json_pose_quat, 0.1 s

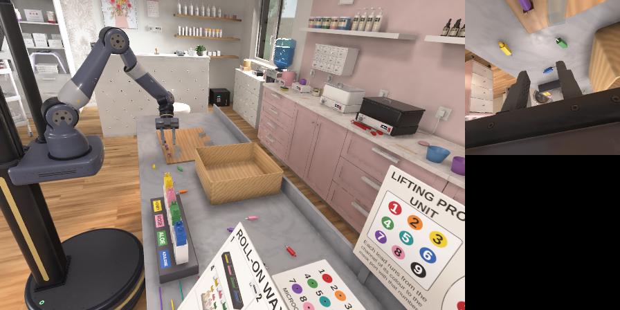R 476 6 112, -6 -60 -80, 99 -10 0, 40. Base. Camera 350 -1112 645, 34 81 -47, 93 -36 7
{"arm": {"position": [0.476, 0.006, 0.112], "rotation": [0.214, 0.703, 0.635, -0.238], "gripper": 0.040}, "base": [0.000, 0.000, 0.000]}

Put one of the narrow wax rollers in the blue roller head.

{"arm": {"position": [0.481, 0.043, 0.086], "rotation": [0.235, 0.669, 0.664, -0.237]}}
